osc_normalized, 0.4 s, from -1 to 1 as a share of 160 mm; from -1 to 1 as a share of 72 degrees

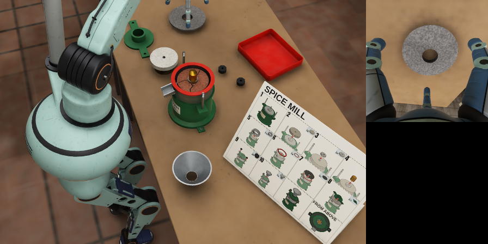R 436 428 65, 0 1 -100, 31 95 1, 142, tips 0 -91 141, 79 45 141, -79 45 141. Base. Camera -63 -894 1275, 20 54 -82, 94 -34 0

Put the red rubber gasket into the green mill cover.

[-0.132, -0.401, 0.389, 0.001, 0.003, -0.025, -1.00, 0.000, 0.000, 0.000, 0.000, 0.000, 0.000, 0.000, 0.000, 0.000, 0.000, 0.000, 0.000]
